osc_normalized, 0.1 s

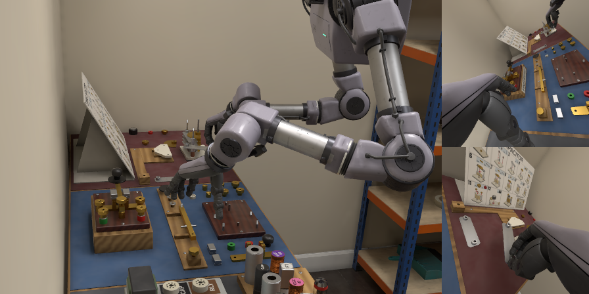R 321 -327 102, 4 -3 -100, 72 -69 6, 6, tips 15 38 123, 22 59 124, 5 58 124, -12 42 57, -28 39 52. L 368 289 189, 3 -4 -100, -64 77 -5, 96, tips 15 12 123, 26 -105 124, 5 -106 125, -16 -106 122, -40 -102 103. Base. Camera 390 1381 721, -5 -94 -34, -100 3 5

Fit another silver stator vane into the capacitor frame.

[0.086, -0.050, 0.069, 0.003, -0.002, -0.200, 1.00, 0.000, 0.000, 0.000, 0.000, 0.000, 0.000, 0.000, 0.000, 0.000, -0.001, 0.010, -0.009, 0.000, 0.000, 0.000, 0.000, 0.000, 0.000, 0.000, 0.000, 0.000, -1.00, 0.000, 0.000, 0.000, 0.000, 0.000, 0.000, 0.000, 0.000, 0.000, 0.000, 0.000, 0.000, 0.000, 0.000, 0.000, 0.000, 0.000, 0.000]
